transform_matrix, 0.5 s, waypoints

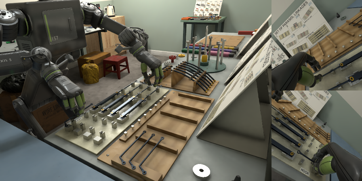R 394 -221 51, 9 0 -100, 100 1 9, 0, tips 15 39 124, 24 53 125, 6 54 126, -10 42 56, -22 41 51. L 523 87 67, 8 1 -100, -100 -5 -8, 14, tips 15 -32 124, 24 -62 126, 6 -61 125, -10 -40 66, -21 -39 59. Base. Camera 934 -618 420, -52 74 -43, 83 56 -6
right matrix: -0.005 0.995 0.095 0.394 1.000 0.005 0.003 -0.221 0.003 0.095 -0.995 0.051; gripper: 0.000; thumb: 0.015 0.039 0.124; index: 0.024 0.053 0.125; middle: 0.006 0.054 0.126; ring: -0.010 0.042 0.056; little: -0.022 0.041 0.051
left matrix: 0.052 -0.995 0.083 0.523 -0.999 -0.052 0.006 0.087 -0.002 -0.083 -0.997 0.067; gripper: 0.014; thumb: 0.015 -0.032 0.124; index: 0.024 -0.062 0.126; middle: 0.006 -0.061 0.125; ring: -0.010 -0.040 0.066; little: -0.021 -0.039 0.059
base: 0.000 0.000 0.000

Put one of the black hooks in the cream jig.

right matrix: -0.007 0.996 0.084 0.385 1.000 0.007 0.005 -0.220 0.004 0.084 -0.996 0.043; thumb: 0.017 0.053 0.120; index: 0.022 0.047 0.124; middle: 0.006 0.048 0.123; ring: -0.011 0.042 0.056; little: -0.022 0.042 0.052
left matrix: 0.052 -0.995 0.083 0.524 -0.999 -0.052 0.006 0.088 -0.001 -0.083 -0.997 0.066; middle: 0.006 -0.062 0.125
